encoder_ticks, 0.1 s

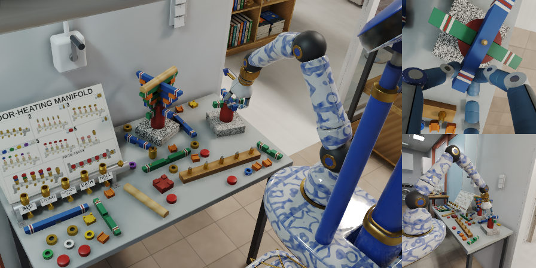R joints -5 30 -15 106 11 29 95, 577 -67 884, 28 -6 -96, -35 -94 -4, 10, tips 0 -19 146, 6 9 142, -4 9 142. Torso joints 489. Base. Camera -427 1038 1964, 56 -52 -64, -63 -77 9
1990,2384,1880,3255,2178,2376,3125,10,0,-19,146,6,9,142,-4,9,142,489,0,0,2048

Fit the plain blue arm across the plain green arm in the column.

1992,2391,1883,3258,2182,2366,3123,26,0,13,125,-20,-12,115,23,-13,114,489,0,0,2048
